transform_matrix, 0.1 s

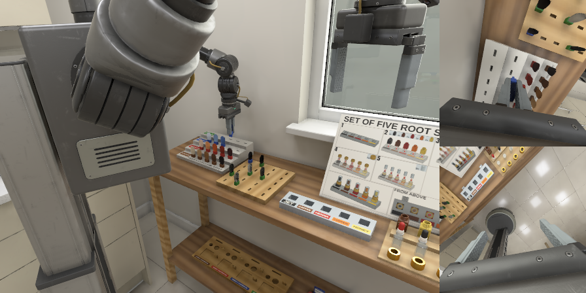R 430 -324 471, 0 0 -100, 0 -100 0, 110. L 518 413 140, 0 0 -100, -84 -54 0, 11. Base. Camera 54 -639 584, 33 85 -41, 92 -38 -6
right matrix: 1.000 -0.001 0.000 0.430 -0.001 -1.000 0.001 -0.324 0.000 -0.001 -1.000 0.471; gripper: 0.110
left matrix: 0.535 -0.845 0.001 0.518 -0.845 -0.535 -0.002 0.413 0.003 0.000 -1.000 0.140; gripper: 0.011
base: 0.000 0.000 0.000

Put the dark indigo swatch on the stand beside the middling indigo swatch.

left matrix: 0.459 -0.889 0.001 0.516 -0.889 -0.459 -0.003 0.421 0.003 0.000 -1.000 0.137; gripper: 0.000
